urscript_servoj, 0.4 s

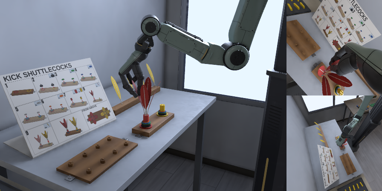R joints -62 7 109 -7 -98 17, 293 409 1006, -22 -22 -95, 69 65 -31, 0, tips 20 49 148, 31 62 150, 6 64 149, -13 51 68. Torso joints 832. Base. Camera -632 945 1344, 81 -49 -31, -52 -85 1
servoj([-1.0879, 0.1278, 1.8949, -0.1157, -1.7137, 0.2899])
rq_move(255)
set_thumb([0.020, 0.049, 0.148])
set_index([0.031, 0.062, 0.150])
set_middle([0.006, 0.064, 0.149])
set_ring([-0.013, 0.051, 0.068])
set_torso([0.832])
set_base([0.000, 0.000, 0.0000])

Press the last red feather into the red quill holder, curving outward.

servoj([-1.1000, 0.1242, 1.8983, -0.2026, -1.7587, 0.5485])
rq_move(254)
set_thumb([0.024, 0.078, 0.134])
set_index([0.027, 0.047, 0.143])
set_middle([0.006, 0.052, 0.142])
set_base([0.000, 0.000, 0.0002])
